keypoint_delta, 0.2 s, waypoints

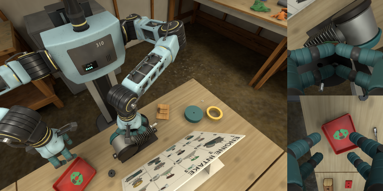R -310 507 150, 0 100 0, 54 0 -84, 41, tips 18 -29 131, 19 29 131, -19 28 131, -19 -29 131. L -81 544 238, 0 100 0, -100 0 -2, 0, tips 19 7 109, 19 -7 109, -19 -8 109, -19 8 109. Base. Camera 723, -5 79 61, 100 7 0

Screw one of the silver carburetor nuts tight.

R500500500497500503502500496t500500500i500500500m500500500r500500500 L491502502503499510499499491t500497498i500504497m500505497r500495497 B500500500
